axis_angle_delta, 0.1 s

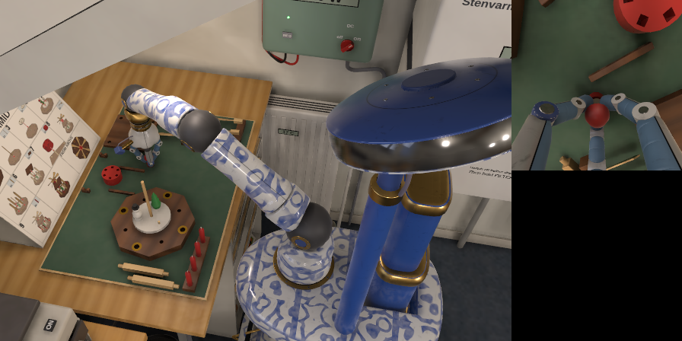R 568 -269 834, 0 0 -100, 49 -87 0, 10, tips 0 -14 146, 11 7 146, -10 6 146. Base. Camera 52 721 2062, 12 -63 -77, -98 -19 0

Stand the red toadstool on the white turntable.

position: -0.1 0.0 0.3; gripper: 0.0; thumb: 0.0 0.8 -0.4; index: -1.1 -0.6 -0.6; middle: 1.0 -0.6 -0.6
base: 0.0 0.0 0.0
